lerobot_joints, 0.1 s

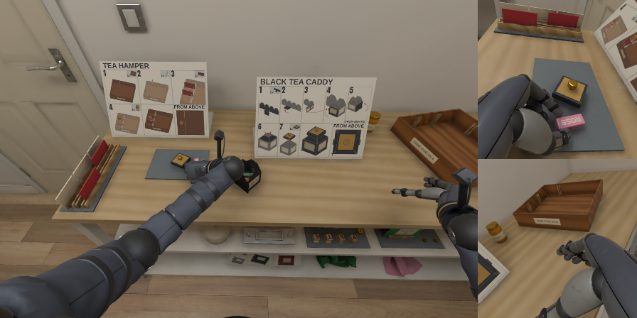R joints -8 38 9 117 11 -57 97, 538 -420 143, 70 32 -64, 42 -91 0, 94, tips 15 -8 124, 21 101 126, 4 101 126, -12 102 121, -28 101 104. L joints 33 6 -40 69 -30 -100 153, 628 233 27, 66 24 -71, 35 -94 0, 9, tips 15 -30 124, 15 -63 126, 6 -44 74, -10 -40 66, -21 -39 60. Torso joints 730. Camera 129 10 640, 67 9 -74, 13 -99 0
{"right_j1.pos": -8.2, "right_j2.pos": 38.0, "right_j3.pos": 9.5, "right_j4.pos": 117.0, "right_j5.pos": 10.7, "right_j6.pos": -56.7, "right_j7.pos": 97.0, "right_grip.pos": 98, "right_thumb_x.pos": 14.8, "right_thumb_y.pos": -7.8, "right_thumb_z.pos": 124.3, "right_index_x.pos": 21.0, "right_index_y.pos": 101.5, "right_index_z.pos": 125.6, "right_middle_x.pos": 3.7, "right_middle_y.pos": 101.1, "right_middle_z.pos": 125.5, "right_ring_x.pos": -12.3, "right_ring_y.pos": 102.0, "right_ring_z.pos": 121.4, "right_little_x.pos": -27.8, "right_little_y.pos": 101.0, "right_little_z.pos": 104.1, "left_j1.pos": 33.0, "left_j2.pos": 6.5, "left_j3.pos": -39.8, "left_j4.pos": 69.1, "left_j5.pos": -30.2, "left_j6.pos": -100.2, "left_j7.pos": 153.4, "left_grip.pos": 9, "left_thumb_x.pos": 14.8, "left_thumb_y.pos": -29.5, "left_thumb_z.pos": 124.2, "left_index_x.pos": 15.2, "left_index_y.pos": -62.9, "left_index_z.pos": 125.9, "left_middle_x.pos": 6.1, "left_middle_y.pos": -43.7, "left_middle_z.pos": 74.3, "left_ring_x.pos": -9.8, "left_ring_y.pos": -40.3, "left_ring_z.pos": 65.9, "left_little_x.pos": -21.1, "left_little_y.pos": -39.4, "left_little_z.pos": 59.6, "t1.pos": 729.8}

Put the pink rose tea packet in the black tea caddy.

{"right_j1.pos": -8.2, "right_j2.pos": 38.0, "right_j3.pos": 9.5, "right_j4.pos": 116.9, "right_j5.pos": 10.7, "right_j6.pos": -56.6, "right_j7.pos": 97.0, "right_grip.pos": 97, "right_thumb_x.pos": 14.8, "right_thumb_y.pos": -7.8, "right_thumb_z.pos": 124.6, "right_index_x.pos": 20.9, "right_index_y.pos": 101.6, "right_index_z.pos": 125.7, "right_middle_x.pos": 3.7, "right_middle_y.pos": 101.2, "right_middle_z.pos": 125.5, "right_ring_x.pos": -12.3, "right_ring_y.pos": 102.1, "right_ring_z.pos": 121.4, "right_little_x.pos": -28.0, "right_little_y.pos": 100.8, "right_little_z.pos": 104.4, "left_j1.pos": 33.2, "left_j2.pos": 6.4, "left_j3.pos": -39.8, "left_j4.pos": 67.9, "left_j5.pos": -30.1, "left_j6.pos": -99.1, "left_j7.pos": 153.5, "left_grip.pos": 0, "left_thumb_x.pos": 14.8, "left_thumb_y.pos": -33.0, "left_thumb_z.pos": 124.3, "left_index_x.pos": 16.0, "left_index_y.pos": -58.7, "left_index_z.pos": 124.9, "left_middle_x.pos": 6.2, "left_middle_y.pos": -44.4, "left_middle_z.pos": 73.7, "left_ring_x.pos": -9.9, "left_ring_y.pos": -40.3, "left_ring_z.pos": 66.0, "left_little_x.pos": -21.7, "left_little_y.pos": -39.5, "left_little_z.pos": 59.1, "t1.pos": 729.8}
